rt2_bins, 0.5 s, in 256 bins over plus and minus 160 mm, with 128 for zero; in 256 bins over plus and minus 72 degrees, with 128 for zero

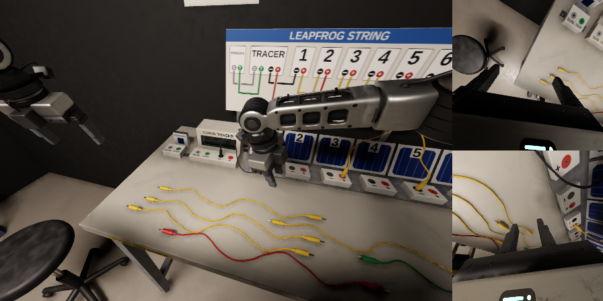R 446 -143 104, 2 -39 -92, 80 -55 25, 38. L 470 390 219, 26 0 -97, 0 -100 0, 110. Base. Head 0 37. Camera 127 0 439, 80 0 -60, 0 -100 0

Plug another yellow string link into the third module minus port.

0 89 80 110 104 164 151 156 128 128 128 128 128 128 0 128 128 128 128 128
